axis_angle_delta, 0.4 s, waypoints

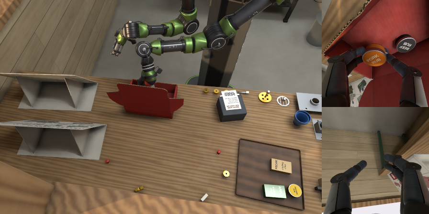R 328 -565 82, 31 -50 -81, 86 51 1, 39, tips 0 -29 146, 12 28 147, -12 28 146. L 527 -253 82, 24 -13 -96, 47 88 0, 45, tips 0 31 145, 12 -31 146, -12 -32 147. Base. Camera 1082 138 1057, -44 -25 -86, -42 91 -4

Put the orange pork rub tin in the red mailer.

right position: 0.0 0.0 0.0; rotation: 0.03 0.58 0.82 0.2; gripper: 3.9; thumb: 0.0 0.0 0.0; index: 0.0 0.0 0.0; middle: 0.0 0.0 0.0
left position: 0.0 0.0 -5.2; rotation: -0.69 0.69 -0.21 0.3; gripper: 3.1; thumb: 0.0 -2.3 -0.7; index: 0.0 2.0 -0.6; middle: 0.0 2.2 -0.6
base: 0.0 0.0 0.0
